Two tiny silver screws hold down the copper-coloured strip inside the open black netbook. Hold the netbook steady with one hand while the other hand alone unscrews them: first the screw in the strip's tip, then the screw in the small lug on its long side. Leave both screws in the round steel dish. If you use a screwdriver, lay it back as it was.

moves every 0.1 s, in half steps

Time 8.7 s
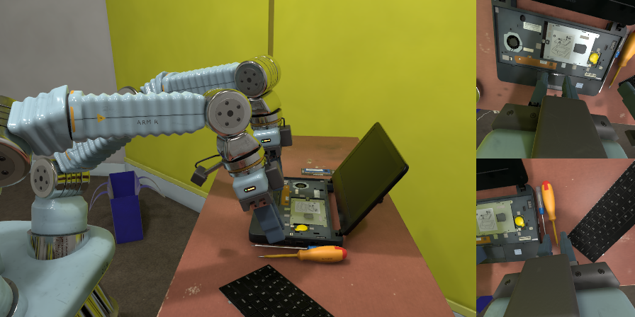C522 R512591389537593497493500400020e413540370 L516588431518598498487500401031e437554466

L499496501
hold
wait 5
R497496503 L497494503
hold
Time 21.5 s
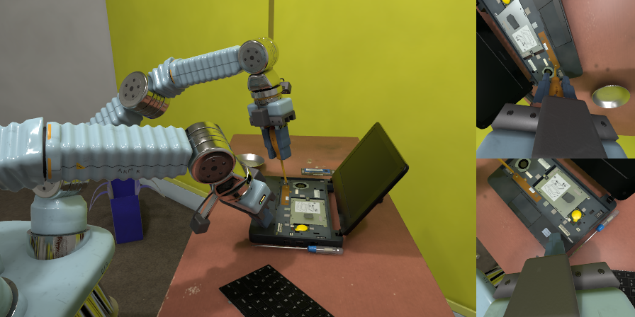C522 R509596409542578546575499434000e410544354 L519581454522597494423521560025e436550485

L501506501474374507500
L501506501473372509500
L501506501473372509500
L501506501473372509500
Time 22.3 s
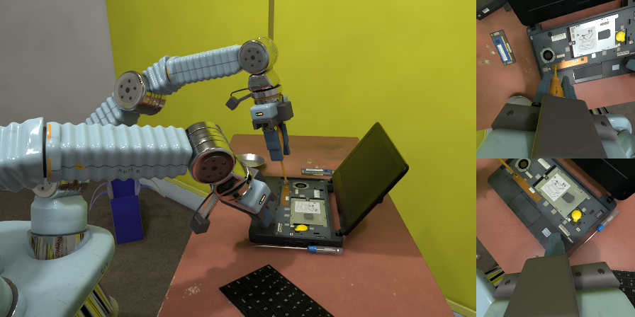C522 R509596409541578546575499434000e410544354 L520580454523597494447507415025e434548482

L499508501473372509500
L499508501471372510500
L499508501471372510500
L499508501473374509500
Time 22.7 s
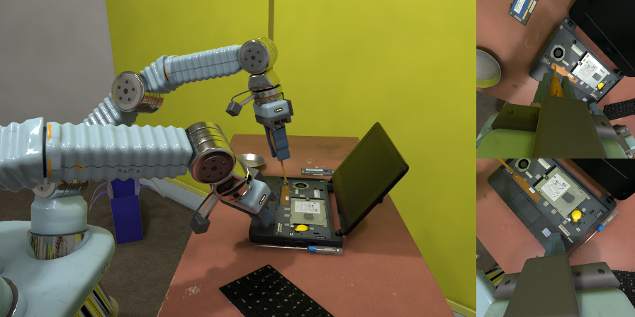C522 R509596409541579546575499434000e410544354 L520580454523597494540485410025e433547480

L499508501473374509500
L500508500471372510500
L500508500471372510500
L500508500471372510500
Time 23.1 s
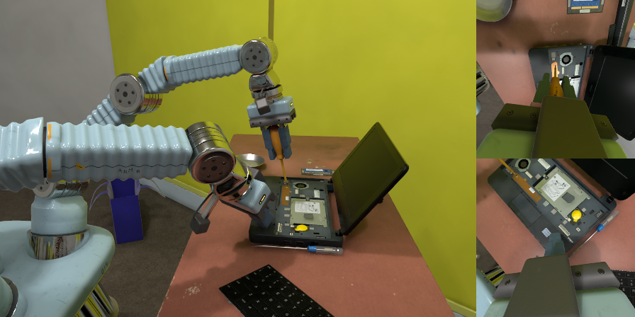C522 R509596409541579546575499434000e410544354 L520580454522597495591477465025e433548478

L500508500471374507500
L500508500471372507500
L500508500471372507500e502502496
L500508500474380507500
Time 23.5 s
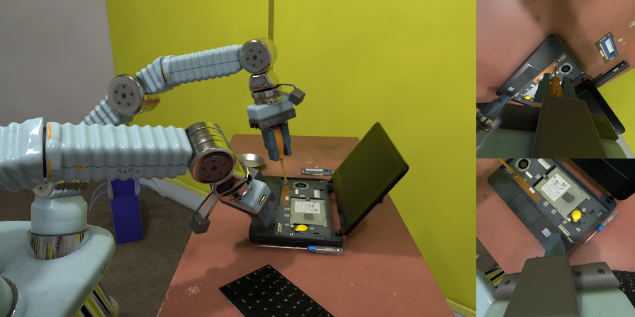C522 R509596409542578546575499434000e410544354 L520581454522597495580485559025e433547476

L500506500481420506500
hold
L499500501
L497492500501506499500
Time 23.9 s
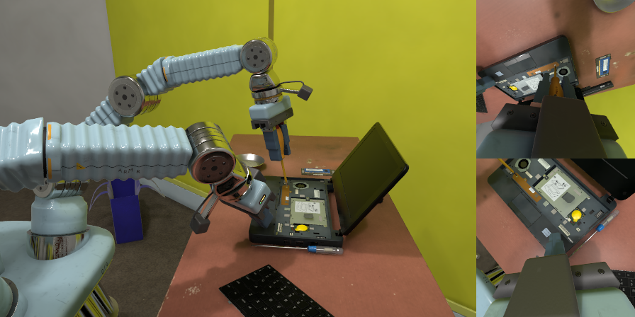C522 R509596409541579546575500434000e410544354 L520580454522597495563490577025e433548475

L496488501511548498500
L496486501520592495500
L496488501527620494500
L496488501527626494500
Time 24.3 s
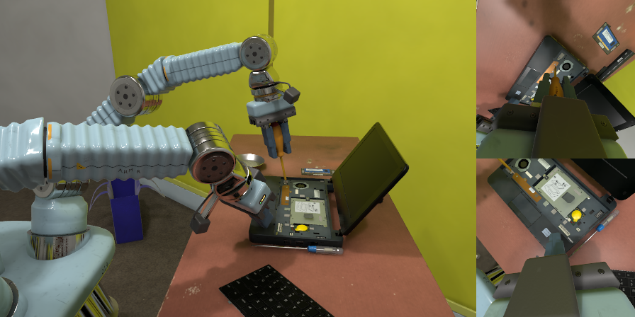C522 R509596409541579546575500434000e410544354 L519579454522597495595480524025e433548476

L496490501529628493500
L497492503529626493500
L496494501529628493500
L497496500529628493500
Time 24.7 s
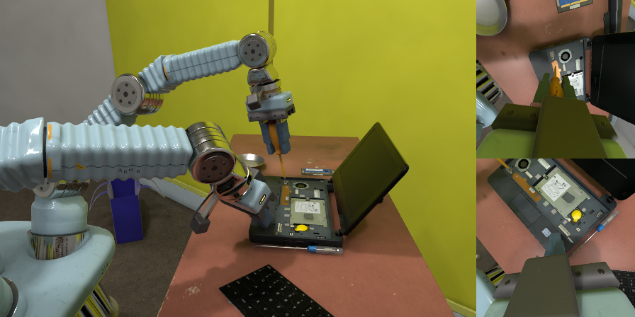C522 R509596409541579546575500434000e410544354 L519577454522597495577479440025e434548478

L499498501529626493500
L499498501529626493500
L497498500530628494500
L497498500530628494500
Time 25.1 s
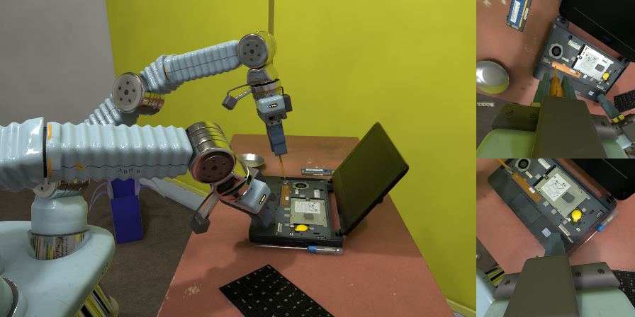C522 R509596409541579546575500434000e410544354 L519577454522597495502494400025e434548479

L499498501529628493500
L499498501527628494500
L499498501529628493500
L497498500529626493500
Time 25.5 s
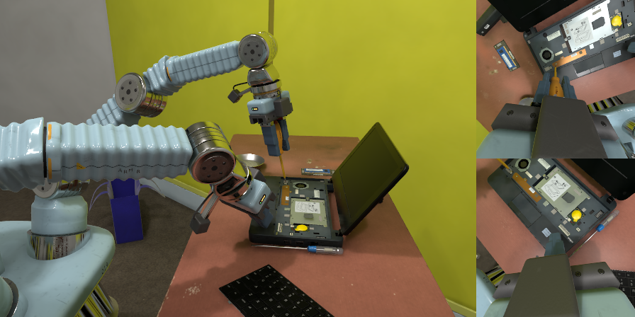C522 R509596409541579546575500434000e410544354 L519578454522597495425513435025e435549480

L497496500529626493500
L497498500529626493500
L499498501529626493500
L499496501529628493500
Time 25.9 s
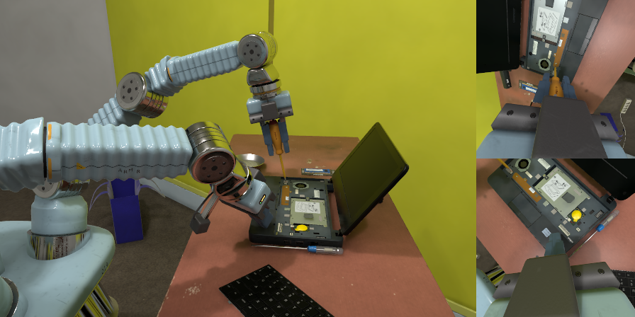C522 R509596409541579546575500434000e410544354 L519578454522597495404522518025e435549482

L500498500529628493500
L499500501529628493500
L499500501529628493500
L499500501529628493500
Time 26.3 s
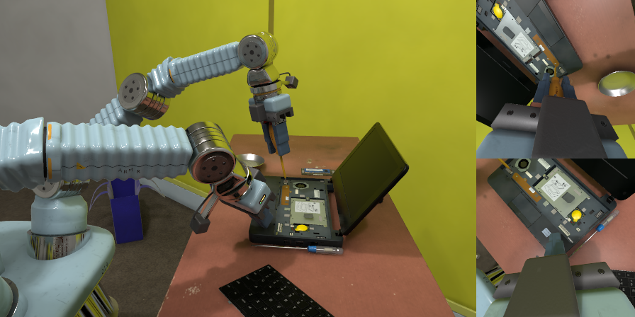C522 R509596409541579546575500434000e410544354 L519578454521598495455515588025e436550483

L499502499529626493500
L499502501526618493500
L499500501517578495500
L499496501507534499500
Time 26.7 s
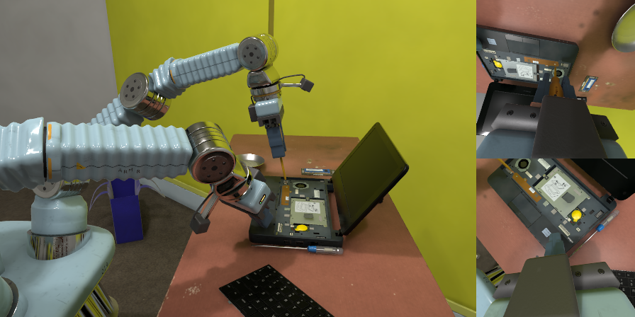C522 R509596409541579546575500434000e410544354 L519579454522597495519501598025e437551484

hold
hold
hold
L499502499
L499504499
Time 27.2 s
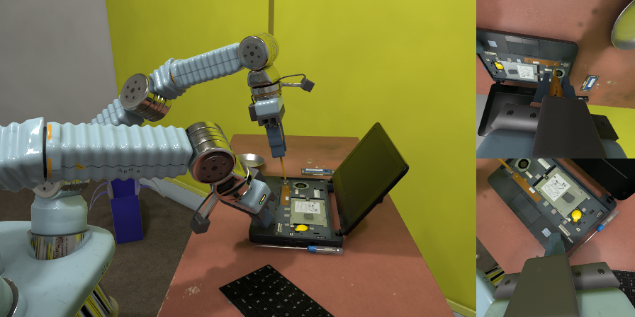C522 R509596409541579546575500434000e410544354 L519579454521598495520501598025e437551484

L499506499
L500504500
hold
hold
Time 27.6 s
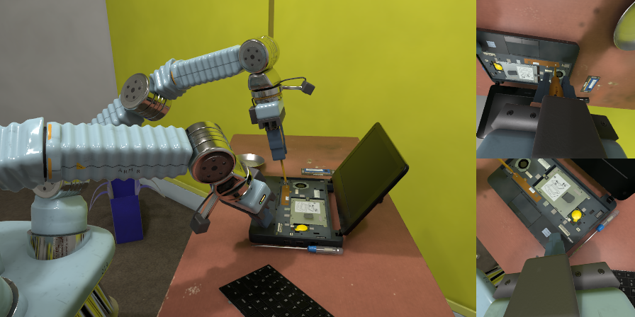C522 R509596409541579546575500434000e410544354 L519580454521598495520501598025e437551484

hold
hold
hold
L497498503
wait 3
L499498499
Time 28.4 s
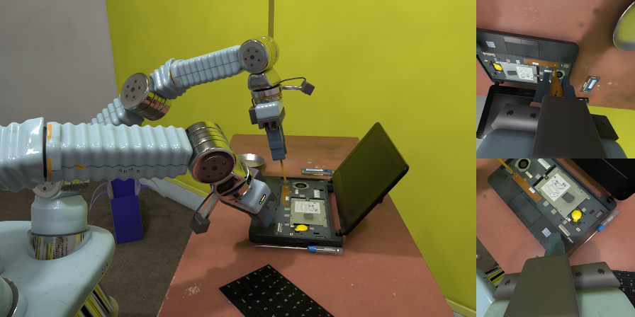C522 R509596409541579546575500434000e410544354 L519580454521598495520501598025e437551484

L499500499
L500502500
L500504500
L501506501
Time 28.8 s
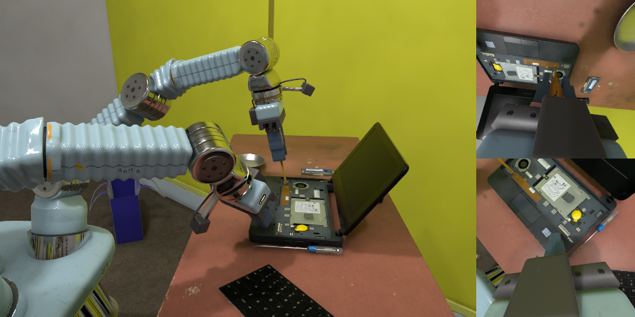C522 R509596409541579546575499434000e410544354 L519581454521598495520501598025e437551485

L501506499
hold
hold
L501506499489452502500
L501506499477404505500
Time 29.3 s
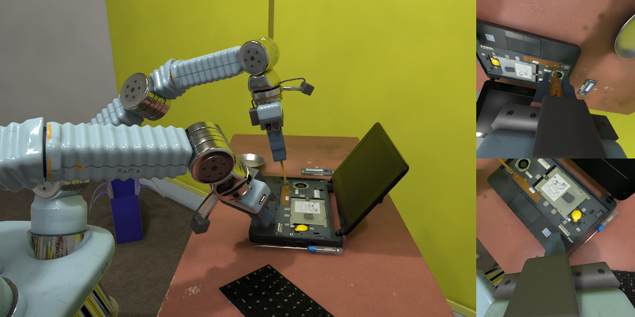C522 R509596409542578546575499434000e410544354 L519581454521598495501505600025e437551484

L501506499473376506500
L501506499471372507500
L503506500471370507500
L503506500470370506500
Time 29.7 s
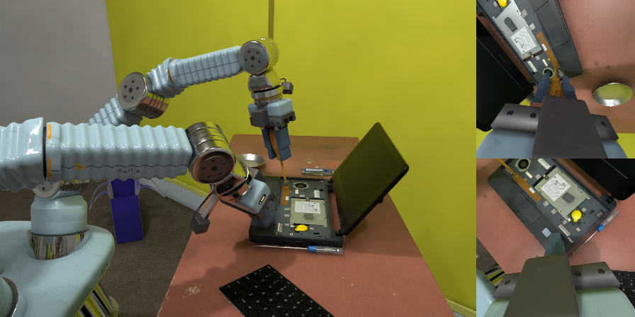C522 R509596409542578546575499434000e410544354 L519581454521598494425520563025e436550483

L503506500471370507500
L503506500473370506500
L503506500471372507500e501500499
L501508501473372506500
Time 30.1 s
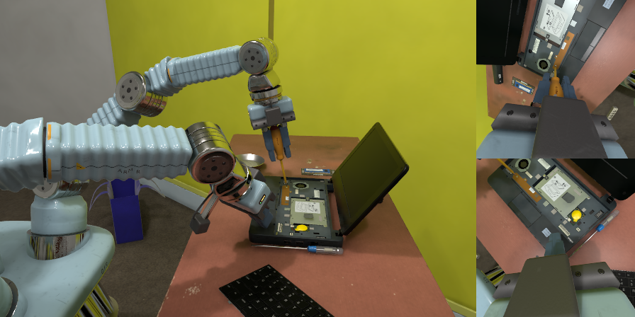C522 R509596409541578546575499434000e410544354 L519581453522597494404520479025e435549482

L501508501471370507500
L501508501471370507500
L501508501473372509500
L501508501473372509500
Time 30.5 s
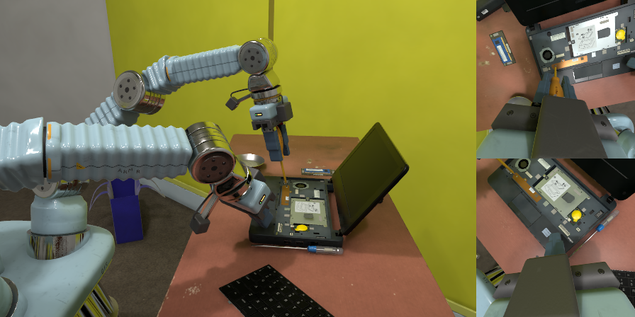C522 R509596409541578546575499434000e410544354 L520581453522597494455505411025e434548481

L501508501473372509500
L501508501471372507500
L501508501471370507500
L500508500473370509500
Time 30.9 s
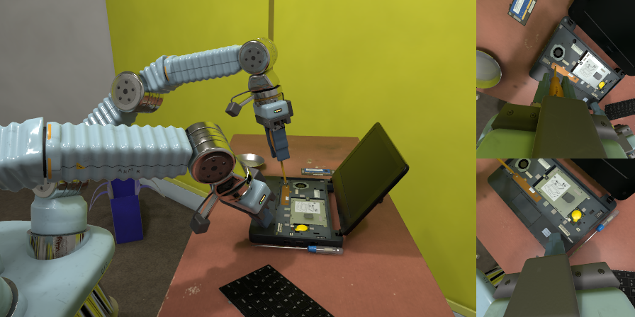C522 R509596409542578546575499434000e410544354 L520581454523597494539486409025e433547479

L500508500470370509500
L500508500471372507500
L500508500471372507500
L501508499471370510500
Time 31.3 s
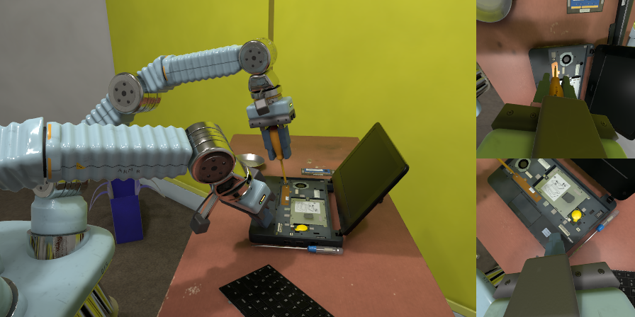C522 R509596409541578546575499434000e410544354 L520581454523597495590477464025e433547477

L501508499470370509500
L501508499471370507500
L501508499471372507500
L501508499473378506500
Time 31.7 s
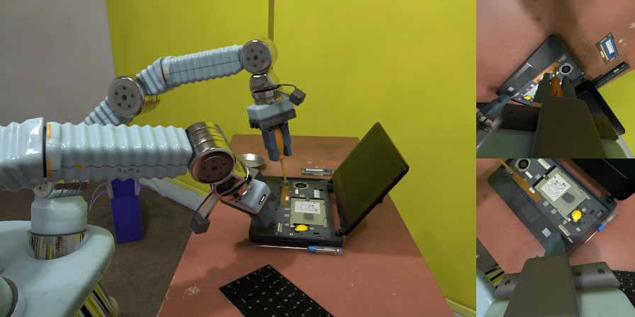C522 R509596409542578546575499434000e410544354 L520581454521598495579486560025e433548475

L501508499481418503500
L501506499
L500498500
L497490500500506500500
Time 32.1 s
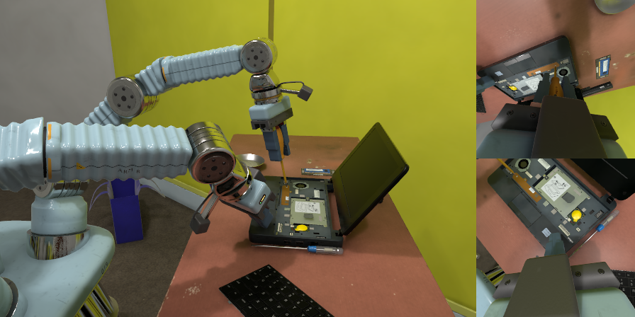C522 R509596409541579546575500434000e410544354 L519581454521598495562490578025e432547474

L497486500509548498500
L496486501520594495500
L497488503529620493500
L496490501529626493500
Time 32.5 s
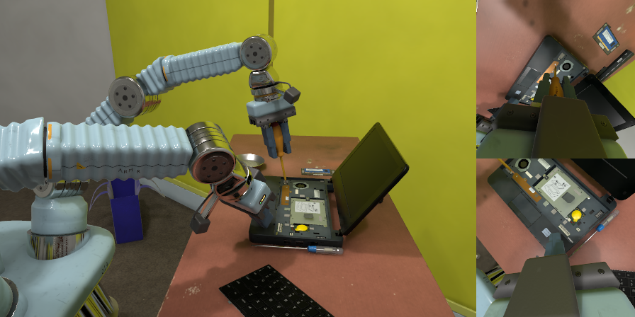C522 R509596409541579546575500434000e410544354 L519579454522598495591482536025e433548475

L496490501529628493500
L496492501527628494500
L497494500529628493500
L499496501529628493500
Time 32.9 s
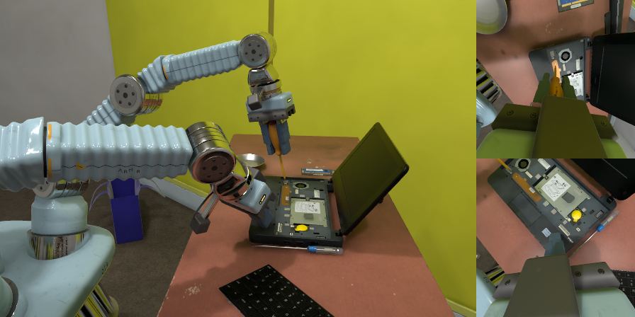C522 R509596409541579546575500434000e410543354 L519578454522597495578479440025e433548477

L499496501529626493500
L499498501529626493500
L497498500529628493500
L499498501529628493500
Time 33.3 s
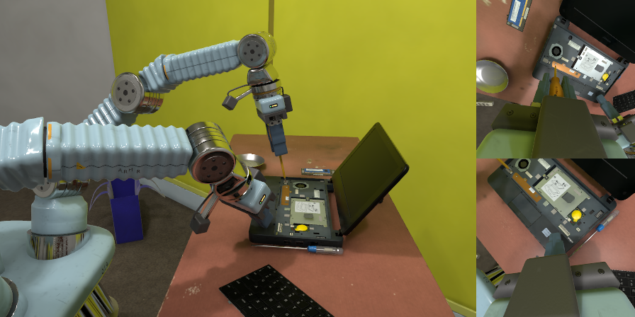C522 R509596409541579546575500434000e410543354 L519578454522597495503494400025e433548478

L499498501530628494500
L497498500530628494500
L497498500529628493500
L497498500529628493500
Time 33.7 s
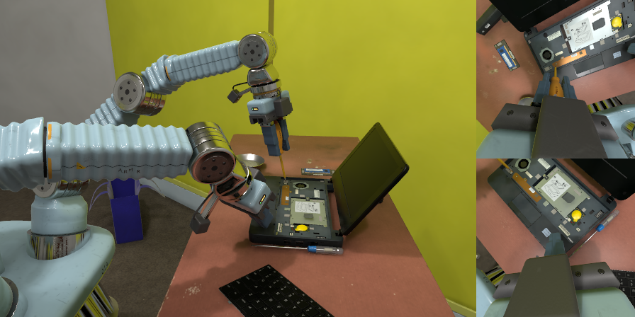C522 R509596409541579546575500434000e410543354 L519578454522597494426513434025e434548480

L497498500529628493500
L497498500529626493500
L499498501529628493500
L499496501529628493500
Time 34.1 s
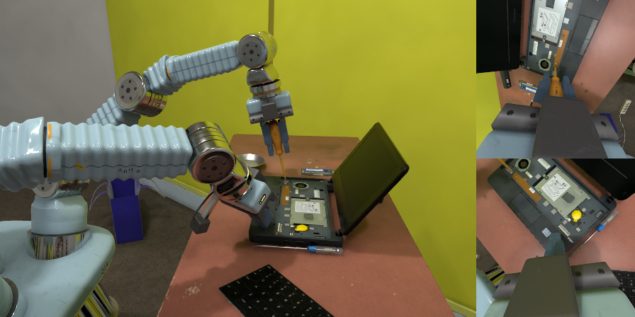C522 R509596409541579546575500434000e410543354 L519578454522597494403522506025e435549481

L499498501529628493500
L499498501529628493500
L499500499529628493500
L500502500529626493500
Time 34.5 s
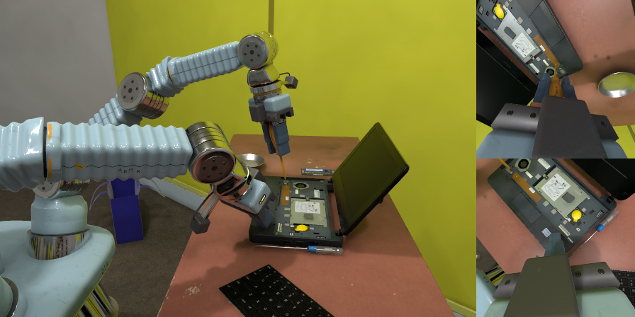C522 R509596409541579546575500434000e410543354 L519578454522597494444517581025e436550482

L499502501529628493500
L499500501527620494500
L499498501517580495500
L499498501
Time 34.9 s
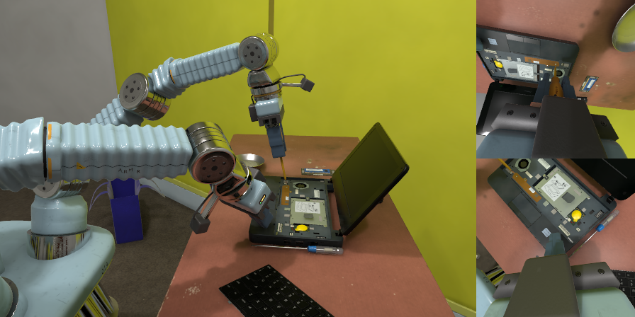C522 R509596409541579546575500434000e410543354 L519579454522597495519501598025e437551483

L499498501501506499500
hold
hold
L497500500
L497502500
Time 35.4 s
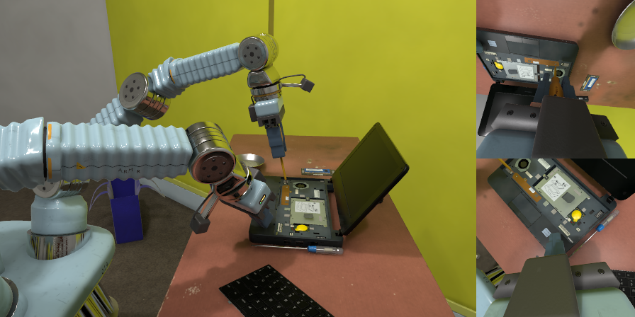C522 R509596409541579546575500434000e410543354 L519579454522597495520501598025e436550483

L500502500
L500502500
L500502500
hold
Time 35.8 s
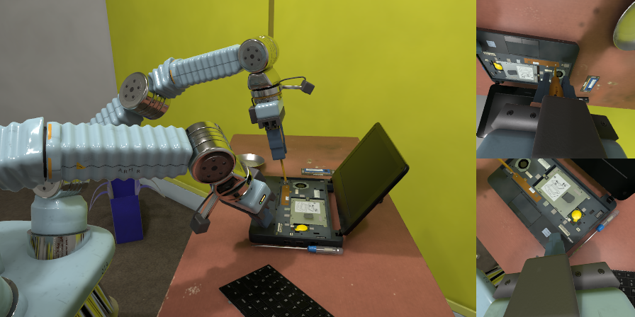C522 R509596409541579546575500434000e410543354 L519580454522597495520501598025e436550484

hold
L499500501
L499502501
L500504500
L500506500497492500500
